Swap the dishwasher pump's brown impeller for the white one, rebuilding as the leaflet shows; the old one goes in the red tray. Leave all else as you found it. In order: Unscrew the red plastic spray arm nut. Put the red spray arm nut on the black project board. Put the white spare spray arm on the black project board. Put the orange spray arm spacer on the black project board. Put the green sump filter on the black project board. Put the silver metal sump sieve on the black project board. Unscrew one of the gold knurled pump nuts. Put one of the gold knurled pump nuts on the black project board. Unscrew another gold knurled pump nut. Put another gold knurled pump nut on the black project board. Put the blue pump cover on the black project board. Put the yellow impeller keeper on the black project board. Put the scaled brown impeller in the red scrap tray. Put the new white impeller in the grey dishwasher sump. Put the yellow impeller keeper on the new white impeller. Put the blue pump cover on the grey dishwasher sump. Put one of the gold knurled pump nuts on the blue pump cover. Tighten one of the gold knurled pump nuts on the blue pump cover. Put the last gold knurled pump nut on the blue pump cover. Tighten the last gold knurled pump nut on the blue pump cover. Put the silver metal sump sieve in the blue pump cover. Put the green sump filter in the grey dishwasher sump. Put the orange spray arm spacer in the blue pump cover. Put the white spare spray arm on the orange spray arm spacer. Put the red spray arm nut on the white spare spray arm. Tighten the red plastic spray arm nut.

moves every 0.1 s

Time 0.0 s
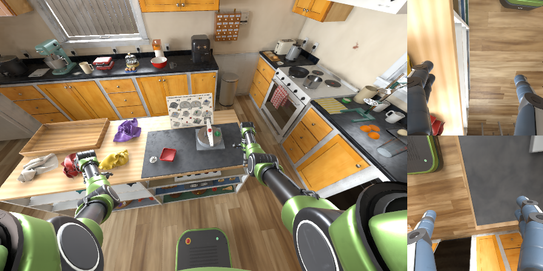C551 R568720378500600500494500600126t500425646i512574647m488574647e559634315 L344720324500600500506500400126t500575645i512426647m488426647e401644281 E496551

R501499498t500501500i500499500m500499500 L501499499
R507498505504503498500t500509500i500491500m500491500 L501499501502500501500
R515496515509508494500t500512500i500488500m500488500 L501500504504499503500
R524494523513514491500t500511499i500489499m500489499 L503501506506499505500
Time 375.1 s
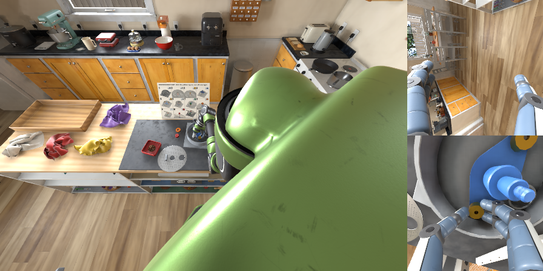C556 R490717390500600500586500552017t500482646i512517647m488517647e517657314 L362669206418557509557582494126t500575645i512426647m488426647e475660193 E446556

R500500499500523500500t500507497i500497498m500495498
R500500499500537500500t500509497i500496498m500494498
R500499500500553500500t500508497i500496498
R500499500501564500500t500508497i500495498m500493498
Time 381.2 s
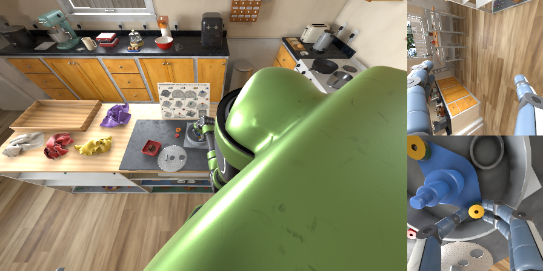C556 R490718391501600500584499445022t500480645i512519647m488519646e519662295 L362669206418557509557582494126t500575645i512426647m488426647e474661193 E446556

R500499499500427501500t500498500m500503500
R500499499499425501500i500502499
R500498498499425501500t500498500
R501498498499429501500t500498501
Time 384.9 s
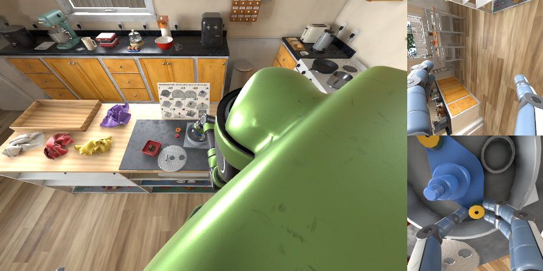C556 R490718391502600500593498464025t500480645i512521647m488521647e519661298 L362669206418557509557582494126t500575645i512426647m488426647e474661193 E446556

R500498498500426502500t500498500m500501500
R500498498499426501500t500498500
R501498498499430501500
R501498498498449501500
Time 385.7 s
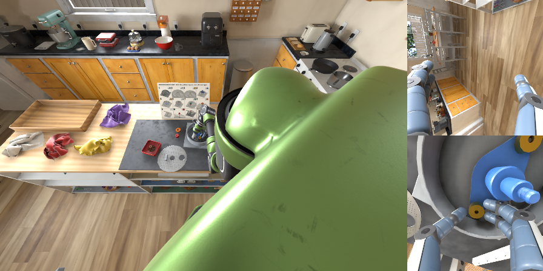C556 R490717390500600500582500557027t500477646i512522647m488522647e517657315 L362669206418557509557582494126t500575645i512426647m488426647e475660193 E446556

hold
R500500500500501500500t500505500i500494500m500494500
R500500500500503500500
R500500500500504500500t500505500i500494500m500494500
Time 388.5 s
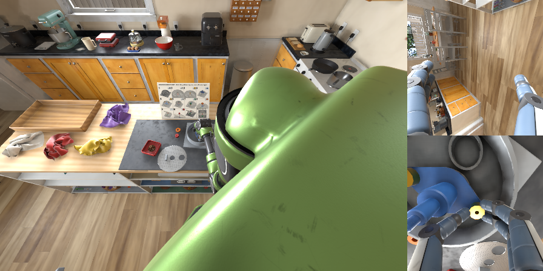C556 R490718391500600500551500414016t500484645i512517647m488517647e519662292 L362669206418557509557582494126t500575645i512426647m488426647e474661193 E446556

R499499498500457499500t500497500i500502500m500502500
R500499498500441499500t500496500i500503500m500503500
R500499498500431500500t500496500m500504500
R500499499500427501500i500502500
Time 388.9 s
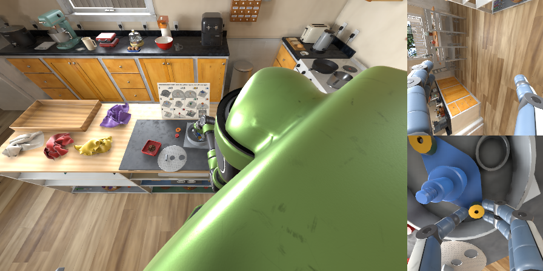C556 R490718391502600500584499445022t500480645i512520647m488519647e519661298 L362669206418557509557582494126t500575645i512426647m488426647e474661193 E446556

R500499499499426501500i500502500
R501499498499425501500t500499500
R501498498498429501500
R501498497498449501500t500499501
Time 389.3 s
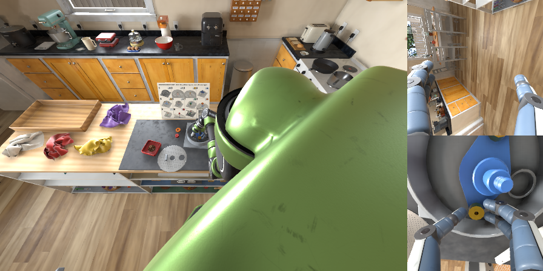C556 R490718391501600501594498535026t500478645i512522647m488522647e517659310 L362669206418557509557582494126t500575645i512426647m488426647e474660193 E446556

R500498498498472501500
R501498498
hold
R501499498500499500500
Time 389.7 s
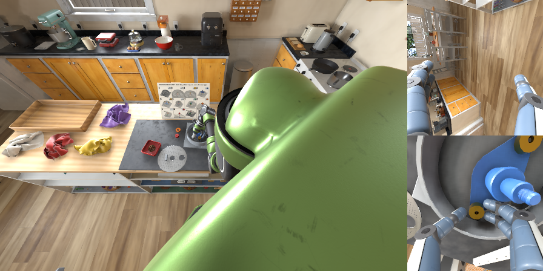C556 R490718390500600500582500557027t500477646i512522647m488522647e517657315 L362669206418557509557582494126t500575645i512426647m488426647e475660193 E446556

hold
R500499499
Rt500506500i500494500m500494500
R500499500500501500500
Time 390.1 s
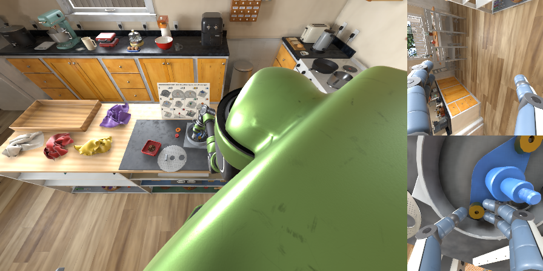C556 R490718390500600500582500557022t500480646i512519647m488519647e516657315 L362669206418557509557582494126t500575645i512426647m488426647e474660193 E446556

R501499499500503500500t500506500i500494500m500494500
R501499499500505500500t500502499i500498499m500498499
R500499499500506500500t500504498i500497498m500496498
R500499499500507500500t500507497i500496498m500495498
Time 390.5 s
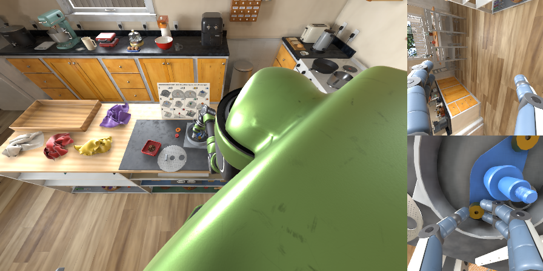C556 R490718390500600500585500553016t500483645i512516646m488517647e517657314 L362669206418557509557582494126t500575645i512426647m488426647e474660193 E446556

R500499499500516500500
R500499499500529500500i500495499m500494499
R500499500501545500500m500494498
R500499500501559500500
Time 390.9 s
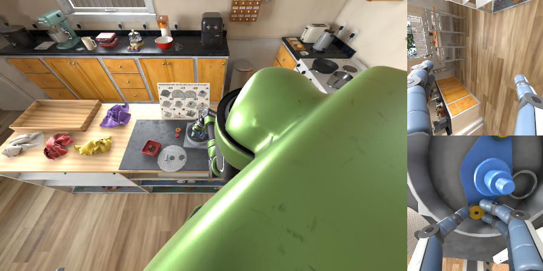C556 R490718391501600500598499520015t500483645i512516647m488517647e518659310 L362669206418557509557582494126t500575645i512426647m488426647e475660193 E446556

R500499500501568500500
R500499500501572500500
R500499501501573501500t500508497i500495498m500494498
R500499501501572501500t500509497i500494498m500493498
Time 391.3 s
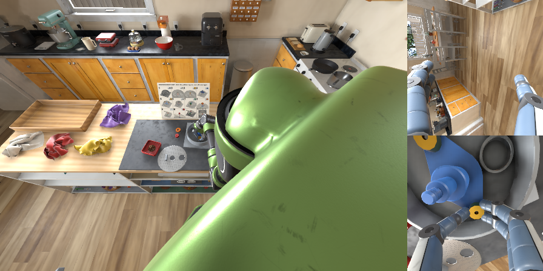C556 R490718391501600499588498452015t500484645i512516647m488516647e519661298 L362669206418557509557582494126t500575645i512426647m488426647e474661193 E446556

R500498501502561501500
R499498500502539501500i500493498
R499498500m500492497
R499499500501506500500i500492497
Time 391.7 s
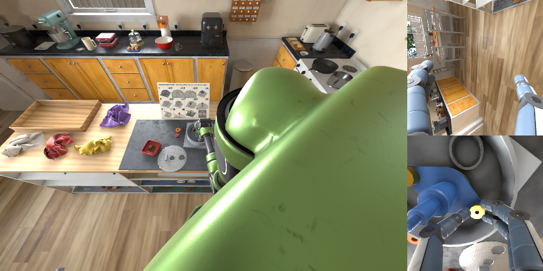C556 R490718391500600500550500413015t500485645i512516647m488517647e519662292 L362669206418557509557582494126t500575645i512426647m488426647e474661193 E446556

hold
hold
R500499499500500500500
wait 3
R500499499500497500500t500507498i500493498m500493498
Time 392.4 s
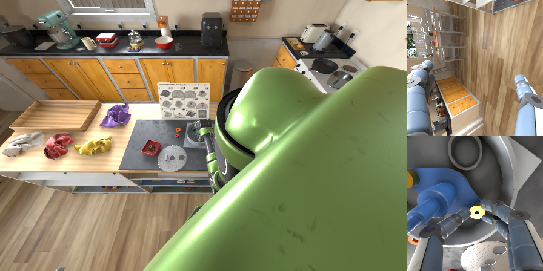C556 R490718391500600500549500413014t500485645i512516647m488517647e519662292 L362669206418557509557582494126t500575645i512426647m488426647e474661193 E446556

R499499499500492499500t500503499i500497499m500497499
R499499499500476499500t500499500i500501500m500501500
R499499498500457499500t500498500i500502500m500502500
R500499498500441500500t500497500i500502500m500503500
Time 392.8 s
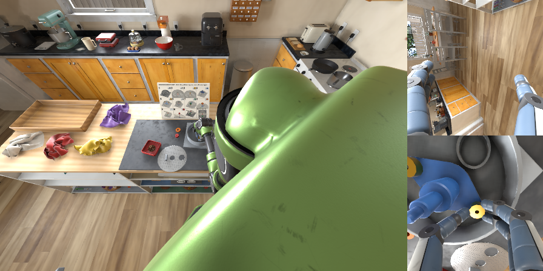C556 R490718391501600500566499425018t500483645i512518647m488518647e519662294 L362669206418557509557582494126t500575645i512426647m488426647e474661193 E446556

R500499498500431500500t500496500i500503500m500504500
R500499499500427501500i500503500
R500499499499426501500
R501499498499426501500t500498500
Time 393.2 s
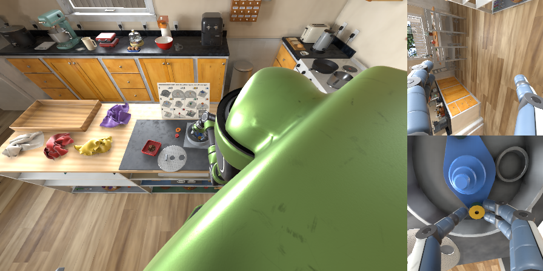C556 R490718391502600501600498494025t500479645i512521647m488522647e518660304 L362669206418557509557582494126t500575645i512426647m488426647e474661193 E446556

R501498498499430501500
R501498497498449501500
R501498498498471501500t500499500
hold
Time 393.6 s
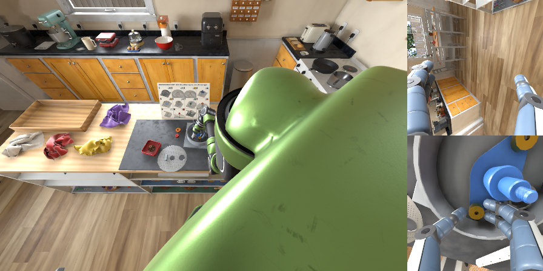C556 R490718390500600501584500555027t500477645i512522647m488522647e517657314 L362669206418557509557582494126t500575645i512426647m488426647e475660193 E446556

hold
hold
hold
R500499499500501500500t500505500i500494500m500495500
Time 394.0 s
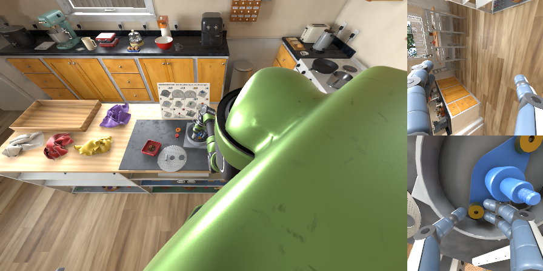C556 R490718390500600500582500557027t500477645i512522647m488522647e516657315 L362669206418557509557582494126t500575645i512426647m488426647e474660193 E446556

R500499499500502500500
R500499499500504500500t500505500i500494500m500495500
R500499499500505500500t500505500i500495500m500495500
R500499499500507500500t500502499i500497499m500497499
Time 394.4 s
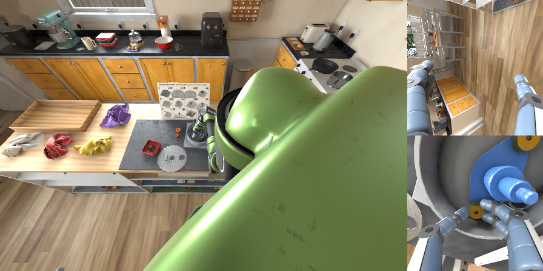C556 R490718390500600500584500554017t500482646i512516647m488517647e517657315 L362669206418557509557582494126t500575645i512426647m488426647e474660193 E446556

R500499499501510500500t500505498i500495498m500495498
R500499499501523500500t500508496i500492496m500493497
R500499499500537499500i500493497
R500499500500553500500t500509497i500492497m500492497
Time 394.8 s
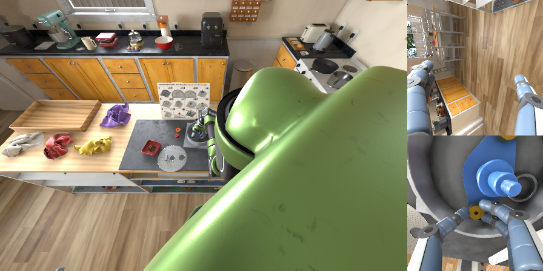C556 R490718390501600500596499528015t500483645i512515646m488516646e517658311 L362669206418557509557582494126t500575645i512426647m488426647e474660193 E446556

R500499500500564500500
R500498500501570500500
R500498500501572500500
R500499500502572500500
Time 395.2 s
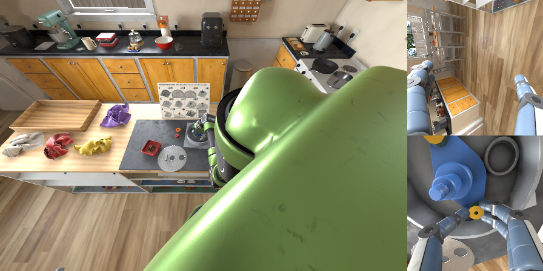C556 R490718391501600498588498452015t500483645i512515646m488516646e518661300 L362669206418557509557582494126t500575645i512426647m488426647e474660193 E446556

R500498501502569501500
R499498501503551501500
hold
hold
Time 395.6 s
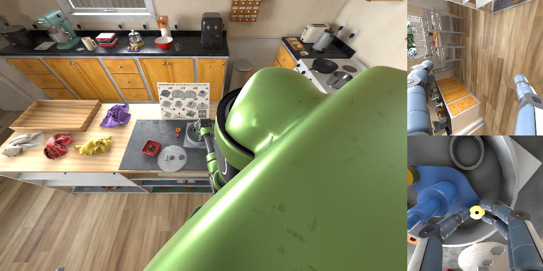C556 R490718392500600500551500414015t500484645i512516647m488516646e519662292 L362669206418557509557582494126t500575645i512426647m488426647e474661193 E446556

hold
hold
R499498500500500500500
hold
hold
R500499499
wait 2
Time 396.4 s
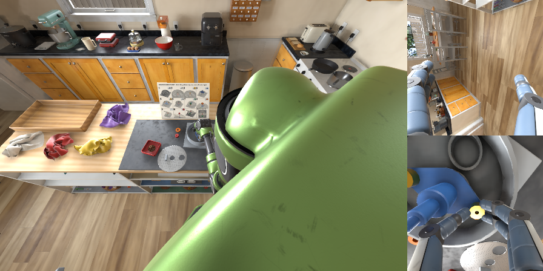C556 R490718391500600500549500413015t500484645i512516647m488517646e519662292 L362669206418557509557582494126t500575645i512426647m488426647e474661193 E446556

hold
R499499500500498500500t500505498i500494498m500495498
R499499500500493499500t500501500i500499500m500499500
R499499499500476499500t500499500i500501500m500501500
R499499498499457499500t500497500i500502500m500502500
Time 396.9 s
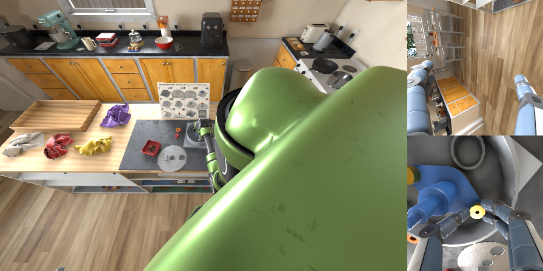C556 R490718392500600500553500415016t500484645i512517647m488518647e519662293 L362669206418557509557582494126t500575645i512426647m488426647e474661193 E446556

R500499498499440500500t500496500i500503500m500503500
R500499498500431500500t500496500m500504500
R500499499500427501500i500502500m500502500
R500499498500426501500i500502500m500501500
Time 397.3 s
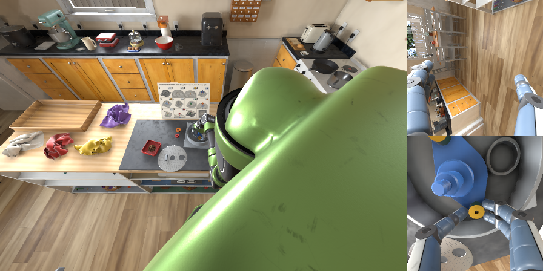C556 R490718391502600500596498474024t500479645i512520647m488521647e518661300 L362669206418557509557582494126t500575645i512426647m488426647e474660193 E446556

R501498498499426501500t500499500i500502499
R501498498499429501500t500499500m500501500
R501498498498449501500
R501498498498471501500t500499500
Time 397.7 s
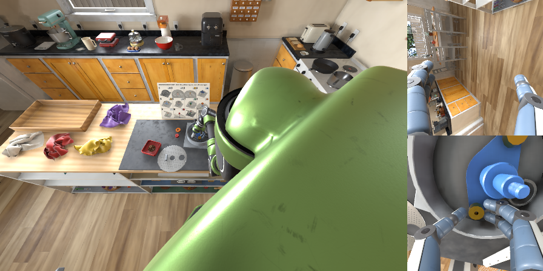C556 R490718391500600501587499549027t500478645i512522646m488522647e517658313 L362669206418557509557582494126t500575645i512426647m488426647e474660193 E446556

hold
hold
hold
R500499499
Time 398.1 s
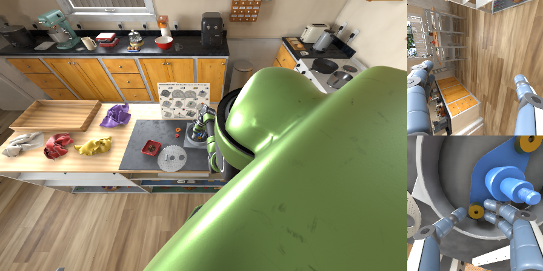C556 R490718390500600500582500557028t500477645i512522646m488522647e516657315 L362669206418557509557582494126t500575645i512426647m488426647e475660193 E446556

R500499499500501500500t500504500i500496500m500495500
R500499499500502500500
R500499499500503500500t500504500i500496500m500495500
R501499499500504500500t500504500i500496500m500495500
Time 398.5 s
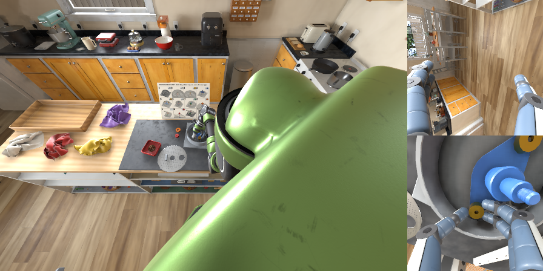C556 R490718390500600500583500556020t500481645i512519646m488518647e517657315 L362669206418557509557582494126t500575645i512426647m488426647e475660193 E446556

R500499499500506500500t500504500i500496500m500499499
R500500499500507500500t500499500i500496500
R500500499501516500500t500502499i500499500m500497499
R500500499501529500500t500505498i500497499m500493499
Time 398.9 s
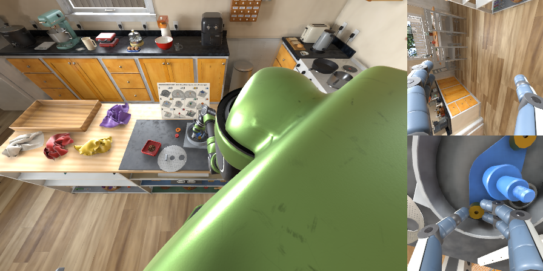C556 R490718390500600500588500548018t500482645i512516647m488518646e517658314 L362669206418557509557582494126t500575645i512426647m488426647e474660193 E446556

R500499499500545500500t500507498
R500499500500559500500i500497498m500493498
R500499500500568500500t500507497i500496498
R500499500501572500500t500508497i500495498m500493497
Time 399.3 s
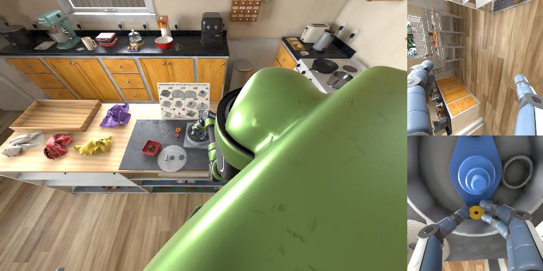C556 R490718391501600499600499492015t500483645i512516646m488516647e518660304 L362669206418557509557582494126t500575645i512426647m488426647e474660193 E446556

R500499500501573500500m500492497
R500499500502572500500
R500498501502561501500
R499498501503539501500
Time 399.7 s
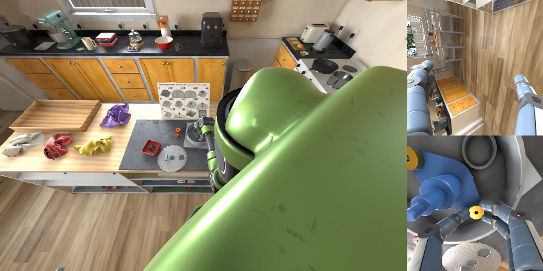C556 R490718391501600498569498428015t500483645i512516646m488516646e519662294 L362669206418557509557582494126t500575645i512426647m488426647e474660193 E446556

hold
hold
hold
hold
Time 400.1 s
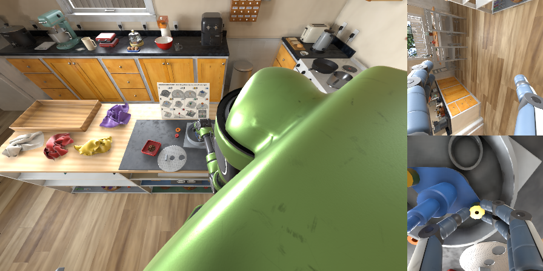C556 R490718391500600500550500413015t500484644i512516646m488516647e519662292 L362669206418557509557582494126t500575645i512426647m488426647e474661193 E446556

R499499500500498500500t500505498m500493498
R499499500500493500500t500502499i500498499m500497499
R499499499500476499500t500499500i500501500m500501500
R500499498500458499500t500498500i500502500m500502500
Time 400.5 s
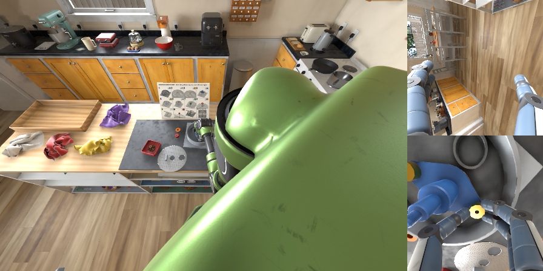C556 R490718391500600500556500417017t500483644i512518646m488517647e519662293 L362669206418557509557582494126t500575645i512426647m488426647e474661193 E446556

R500499498500441499500t500497500i500503500m500503500
R500499498500432500500t500497500m500503500
R500499499500427501500t500498500
R501499499499426502500t500498500m500502500
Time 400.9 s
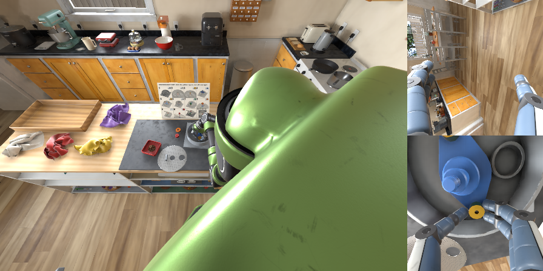C556 R490718391502600501599498484023t500480645i512520646m488520647e518661300 L362669206418557509557582494126t500575645i512426647m488426647e474661193 E446556

R501498498499426501500i500501500m500502500
R501498498499430501500t500498501
R500498498499449501500
hold
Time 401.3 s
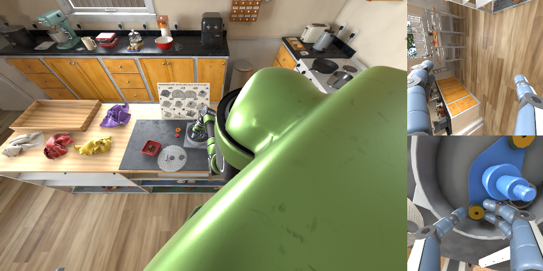C556 R490718390500600501587499549027t500478645i512521646m488522647e517658313 L362669206418557509557582494126t500575645i512426647m488426647e474660193 E446556

Ri500501500
R501499498499497500500
hold
hold
hold
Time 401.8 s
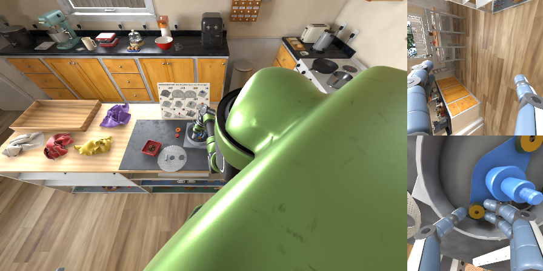C556 R490718390500600500582500557027t500477646i512522646m488522647e516657315 L362669206418557509557582494126t500575645i512426647m488426647e474660193 E446556

R501499500500501500500t500505500i500496500m500494500
R501499499500502500500
R501499499500504500500t500505500i500496500m500494500
R500499499500505500500t500505500i500496500m500495500
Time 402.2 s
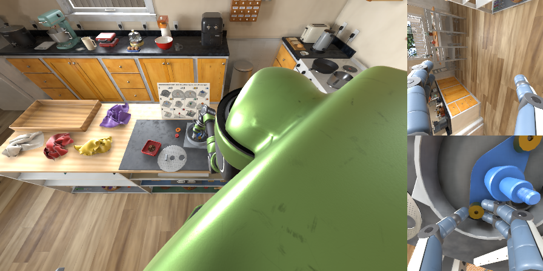C556 R490718390500600500584500555018t500482646i512518646m488517647e517657315 L362669206418557509557582494126t500575645i512426647m488426647e475660193 E446556

R500499499500507500500t500501500i500496501m500499500
R500499499500510500500t500501499i500498500m500498499
R500499499500522500500t500505498i500498499m500495498
R500500500501537499500t500509497i500496498m500492497
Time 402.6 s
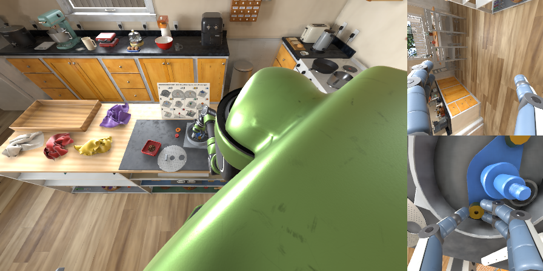C556 R490718390500600500591500541016t500483645i512517647m488516647e517658313 L362669206418557509557582494126t500575645i512426647m488426647e474660193 E446556

R500499500501553499500
R500499500501564500500
R500499500501570501500
R500499501501572501500t500509497i500495498m500492498
